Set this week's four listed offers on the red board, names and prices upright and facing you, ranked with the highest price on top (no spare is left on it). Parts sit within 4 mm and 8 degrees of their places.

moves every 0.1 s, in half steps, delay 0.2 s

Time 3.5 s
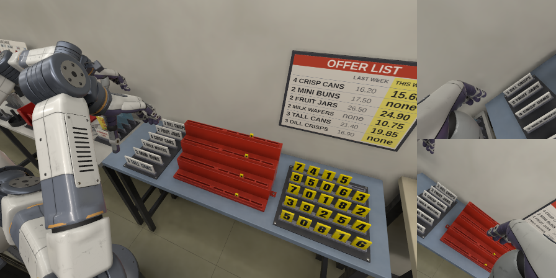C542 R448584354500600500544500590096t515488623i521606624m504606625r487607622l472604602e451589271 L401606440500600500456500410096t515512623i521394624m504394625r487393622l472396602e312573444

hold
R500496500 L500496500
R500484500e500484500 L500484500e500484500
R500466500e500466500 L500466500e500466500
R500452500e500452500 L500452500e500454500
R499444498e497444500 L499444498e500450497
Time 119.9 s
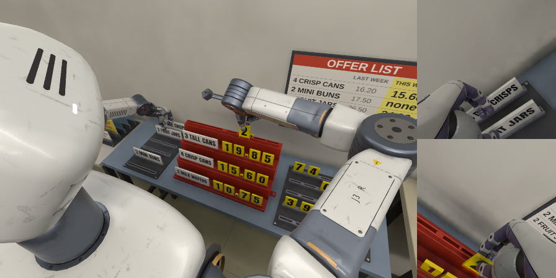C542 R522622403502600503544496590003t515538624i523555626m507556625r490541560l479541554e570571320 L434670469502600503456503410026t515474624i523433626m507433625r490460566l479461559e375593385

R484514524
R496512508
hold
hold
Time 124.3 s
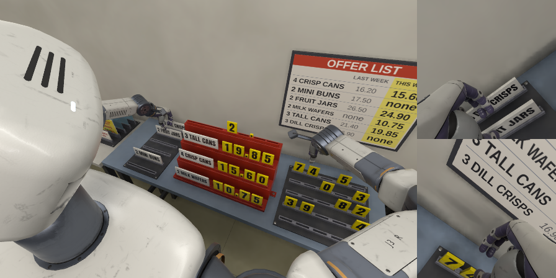C542 R592664396502600503544496590026t515527624i523567626m507567625r490540566l479539560e589590294 L434670469502600503456504410026t515474624i523433626m507433625r490460566l479461559e375593385

R506516498
hold
R500500500
hold
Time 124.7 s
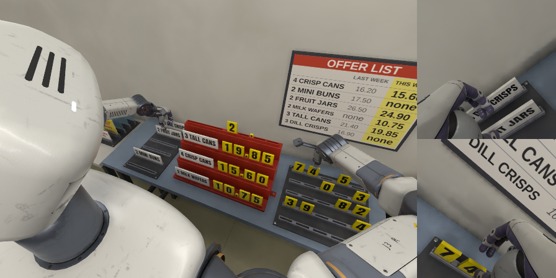C542 R596670394502600503544497590026t515527624i523567626m507567625r490540566l479539560e588593293 L434670469502600503456503410026t515474624i523433626m507433625r490460566l479461559e375593385

hold
R498510501t500504500i500494499m500496500
R497518500
R497526500i500494500
R498528501t500503500i500496500m500496500
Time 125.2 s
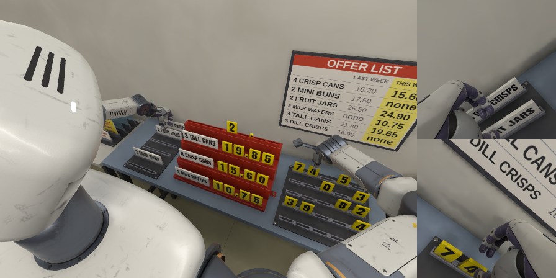C542 R596671394502600503544496590022t515528624i524565625m507565625r490540566l479539560e588593293 L434670469502600503456504410026t515474624i523433626m507433625r490460566l479461559e375593385

R500522500t500503500i500496500m500496500
R500514500t500503500i500495500m500496500
Rt500504500i500496500m500496500
Ri500495500m500496500
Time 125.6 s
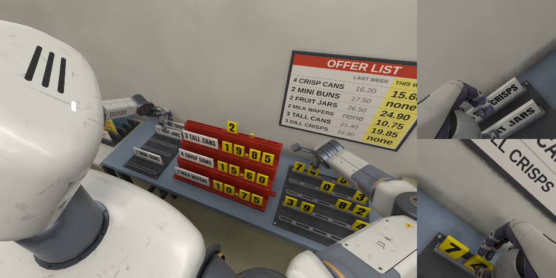C542 R596676394502600503544497590013t515532624i524559625m507561625r490540566l479539560e587596294 L434670469502600503456503410026t515474624i523433626m507433625r490460566l479461559e375593385

Rt500504500i500495500m500496500
Rt500504500i500495500m500496500
Rt500500501i500499500m500496500
Rt500499500m500495500
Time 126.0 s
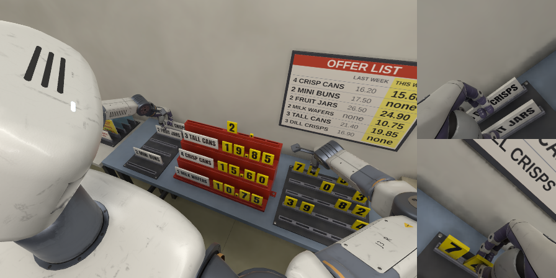C542 R596677394502600503544496590005t515535624i524554626m507556625r490540566l479539560e587596295 L434670469502600503456504410026t515474624i523433626m507433625r490460566l479461559e375593385

R502490499t500504499i499497499m499500500
R502476499t501509497i499495498m499500499r500501498l500500498
R500452500i499495499r500500497
R497436500m500498499l500500497
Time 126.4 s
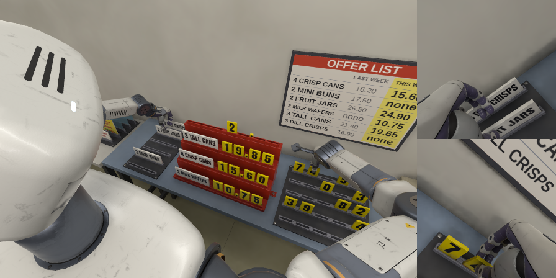C542 R596675394502600503544497589004t515535625i524553626m506554626r490540566l479539560e587596294 L434670469502600503456503410026t515474624i523433626m507433625r490460566l479461559e375593385

R493428498m500496499r500500497
R484432493r500500497l501500498
R457436484m500496498l501501498
R434440475
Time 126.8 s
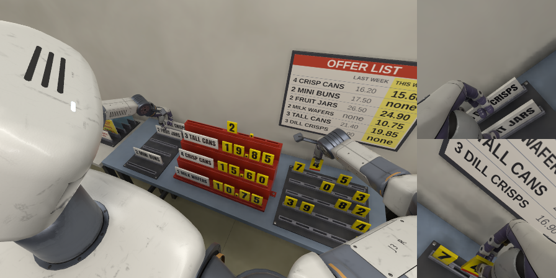C542 R595662394502600503545496589002t515536624i524553626m506555626r490540562l479539557e589591292 L434670469502600503456504410026t515474624i523433626m507433625r490460566l479461559e375593385

R419442469m500497498r500501498l500501498
R413442469
R410442469
R410444471e503472500
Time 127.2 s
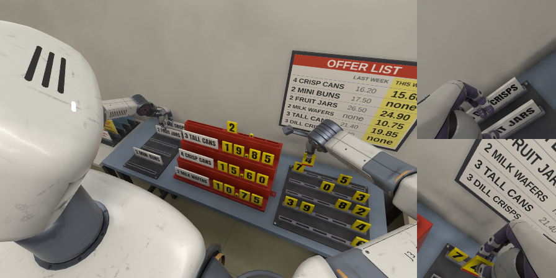C542 R581650389502600504545496589002t515536624i524552626m506554625r490540560l479541554e592585287 L434670469502600503456504410026t515474624i523433626m507433625r490460566l479461559e375593385

R409444483500500500500e496470517 Le498500501
R408444500
R409446520
R409448535
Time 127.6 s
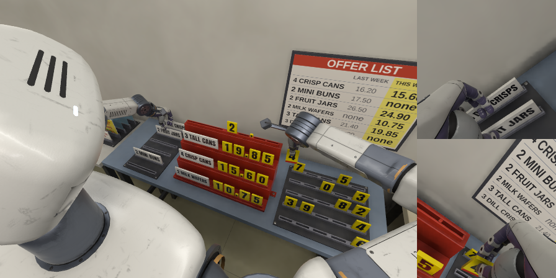C542 R562638384502600504545495589002t515536624i524552626m507554625r490541559l479541554e592579287 L434670469502600503456504410026t515474624i523433626m507433625r490460566l479461559e375593385

R408454544
R412458548
R415462554
R417466560501500502500
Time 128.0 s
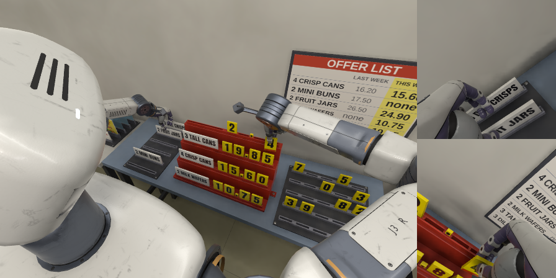C542 R543627391502600504545496589002t515536624i524552626m507554625r490541559l479541554e586575300 L434670469502600503456503410026t515474624i523433626m507433625r490460566l479461559e375593385

R431480561
R450494558
R471508543502500499500
R485514523
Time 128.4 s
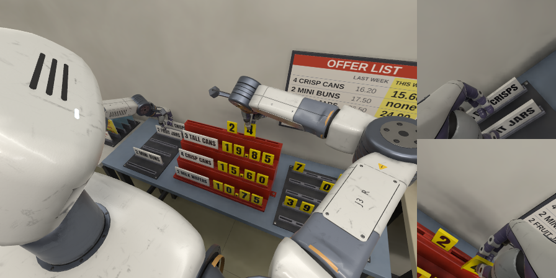C542 R528622403502600504545496589002t515536624i524552626m507554625r490541559l479541554e574571316 L434670469502600503456503410026t515474624i523433626m507433625r490460566l479461559e375593385

R496512508
hold
hold
hold
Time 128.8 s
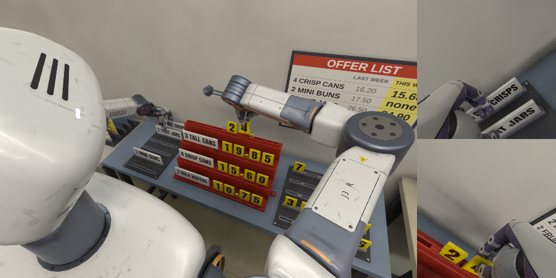C542 R525624408502600504545495589002t515536624i524552626m507554625r490541559l479541554e569572322 L434670469502600503456503410026t515474624i523433626m507433625r490460566l479461559e375593385

hold
R500500500506504500500
R500500500510510502500
R500502500510512502500
R500502500508510501500t502506499i499495498r500501499
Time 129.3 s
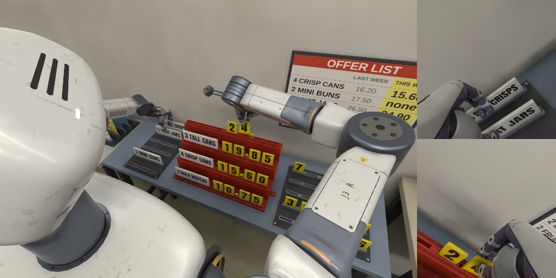C542 R525624408502600506546494589002t515536624i524552626m507554625r490541559l479541554e569572321 L434670469502600503456504410026t515474624i523433626m507433625r490460566l479461559e375593385

R499502498507506499500
R500504500
R500508500500502500500
R500510500
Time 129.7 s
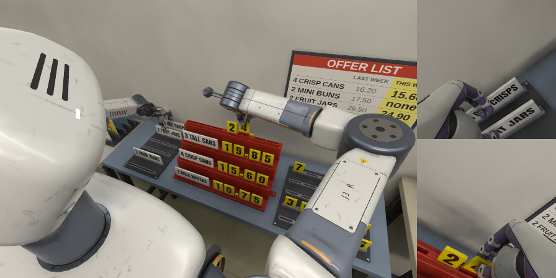C542 R525624408502599512552488585002t515536625i524552626m507554625r490541559l479541554e569573321 L434670469502600503456504410026t515474624i523433626m507433625r490460566l479461559e375593385

R500512500
R500516500
R500520500
R500520500
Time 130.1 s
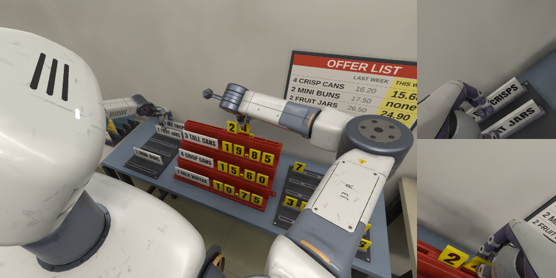C542 R525625408502599513552488584002t515536625i524552626m506554625r490542559l479541554e569574321 L434670469502600503456504410026t515474624i523433626m507433625r490460566l479461559e375593385

hold
Rt500507498m500499500
hold
hold
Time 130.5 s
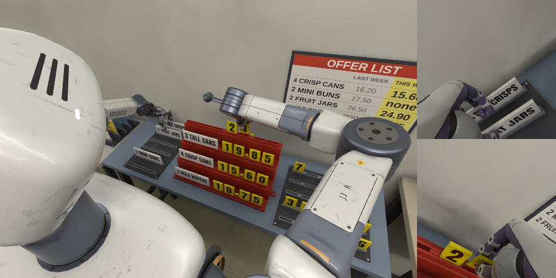C542 R525628408502599512552488584002t516535625i524551626m506554625r490542559l479541554e569575322 L434670469502600503456503410026t515474624i523433626m507433625r490460566l479461559e375593385

hold
R501496502498500501500
R501488502496502501500
R500484503488506502500
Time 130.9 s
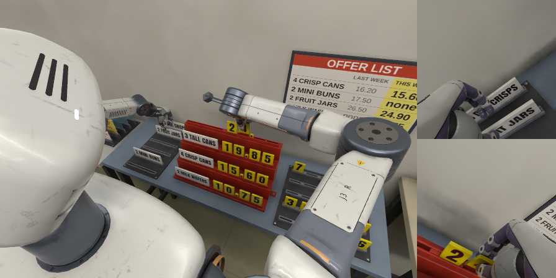C542 R525628408502599513552488584002t515535625i524551626m507554625r490542559l479541554e569575322 L434670469502600503456504410026t515474624i523433626m507433625r490460566l479461559e375593385

R498486504483508501500
R497492503486504502500
hold
hold
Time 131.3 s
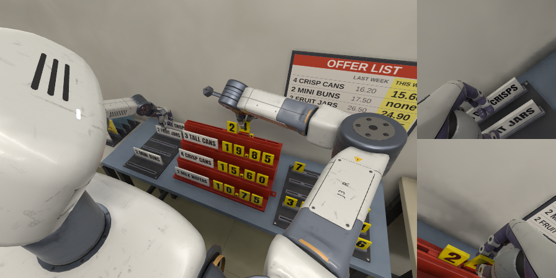C542 R525626408501600505555495583003t515536625i524551626m507555625r490542559l479541554e567573323 L434670469502600503456504410026t515474624i523433626m507433625r490460566l479461559e375593385

hold
R502506499501504502500
R501512502503506503500
R501514502503506503500
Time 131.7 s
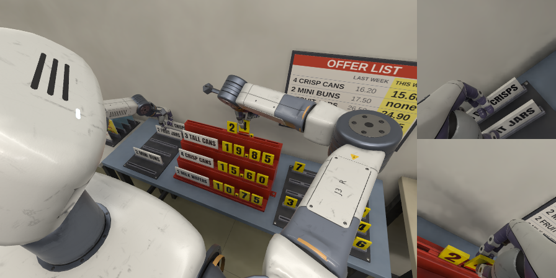C542 R525625408501600502556498583003t515536625i524551626m507555625r490542559l479541554e566573324 L434670469502600503456504410026t515474624i523433626m507433625r490460566l479461559e375593385

R501512502
R500514500
R500516500
R500516500
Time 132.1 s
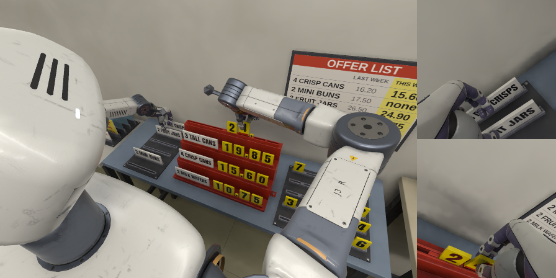C542 R525628409499600504559498581003t515536625i524551626m507555625r490542559l479541554e566575324 L434670469502600503456503410026t515474624i523433626m507433625r490460566l479461559e375593385

R500512500
hold
hold
hold
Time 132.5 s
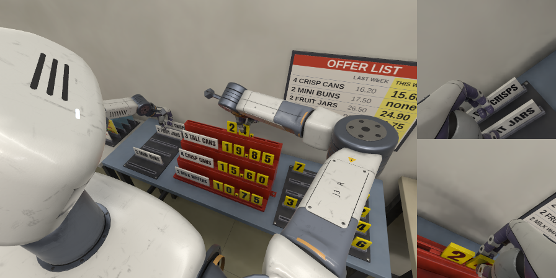C542 R525631409499600504559498581003t515536625i524551626m507555625r490542559l479541554e566576324 L434670469502600503456504410026t515474624i523433626m507433625r490460566l479461559e375593385

R499500498t500504499i500498499
R499498498t500501500i500499500m500499500
R499494496t500498500i500502500m500502500
R498486494t500496500i500505500m500505500
R498466494t500490499i500514499m500511499r500500502l500500501
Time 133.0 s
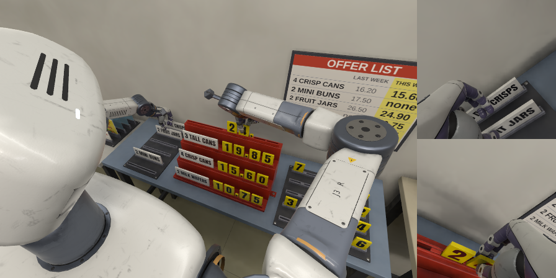C542 R525631408499600504559498581003t515535625i524552626m507555625r490542559l479541554e566576324 L434670469502600503456504410026t515474624i523433626m507433625r490460566l479461559e375593385

R501452492t500490500i500513500m500511500r500499504l500500502
R517460480t500494499i500511500r500499505l500500503
R536480465t500499499r500499505l500500502
R555506448500496500500t500501500r500500502l500500502
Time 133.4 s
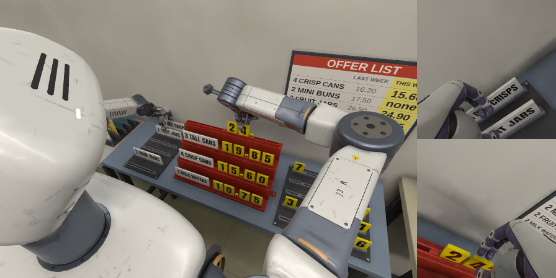C542 R524624407499600504559497581021t515527625i524563625m507564625r490541560l478541555e567573323 L434670469502600503456504410026t515474624i523433626m507433625r490460566l479461559e375593385

R571528435500494500500r500500502
R574546427499494498500
R570554428499492498500l500499501
R567558430499492498500
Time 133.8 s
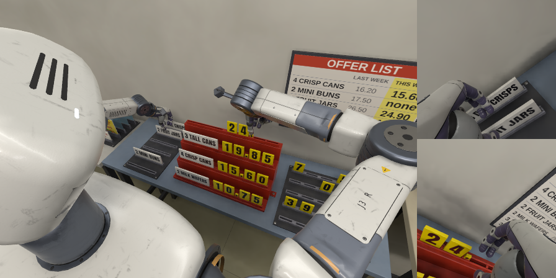C542 R535625397499600504557497582027t515526624i524568625m507567625r490540565l478541557e577573312 L434670469502600503456504410026t515474624i523433626m507433625r490460566l479461559e375593385

R565560432499492498500
R567564430499492498500l501500501
R565566432500492500500l501500501e534520411
R564570433500492500500e526520413
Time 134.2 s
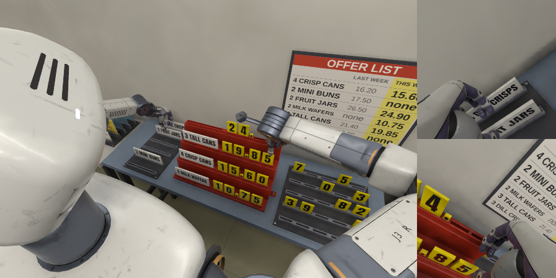C542 R549636382500600504552497585027t515526625i524568625m507567625r490540566l478540558e589579295 L434670469502600503456504410026t515474624i523433626m507433625r490460566l479461559e375593385

R561570435499492498500l500499501
R561574435499494498500
R559572440502494499500
R554570443
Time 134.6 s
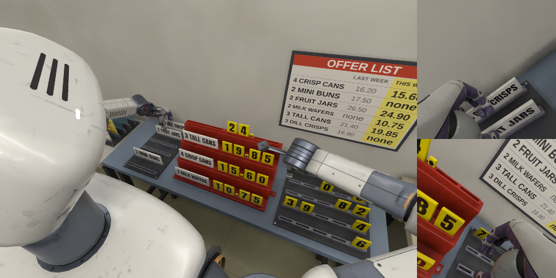C542 R562651368501600503547497588027t515526625i524568625m507567625r490540566l479540559e595584276 L434670469502600503456504410026t515474624i523433626m507433625r490460566l479461559e375593385

R547566450500498500500
R531552468
R515536484
R505518496
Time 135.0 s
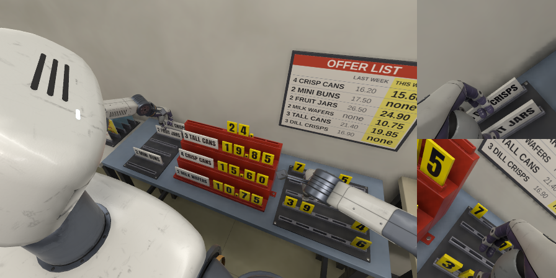C542 R574665356501600504544496590027t515526625i524568625m507567625r490540566l479539560e596588262 L434670469502600503456504410026t515474624i523433626m507433625r490460566l479461559e375593385

R500506500
hold
hold
R500508500t500506500i499495500m500495500
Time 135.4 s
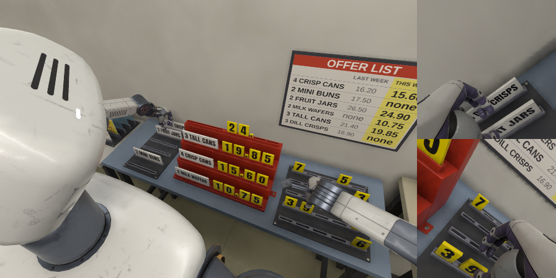C542 R576670354501600503544496590027t515526625i524568625m507567625r490540566l479539560e596590260 L434670469502600503456503410026t515474624i523433626m507433625r490460566l479461559e375593385

R500518500
R502526499t500506500i500495500m500495500
R502528499t500506500i500495500m500495500
R501520502t500505500i500495500m500495500
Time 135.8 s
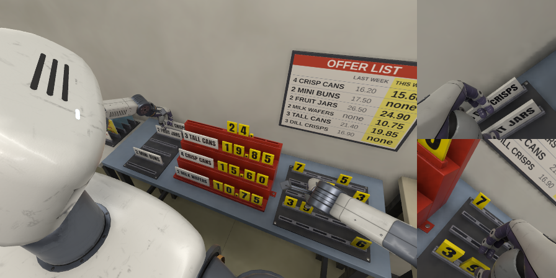C542 R576673354501600503544496590018t515531625i523563625m507563625r490540566l479539560e596591261 L434670469502600503456504410026t515474624i523433626m507433625r490460566l479461559e375593385

R500514500t500505500i500495500m500495500
Rt500506500i500494500m500494500
Rt500506500i500494500m500494500
Ri500494500m500494500
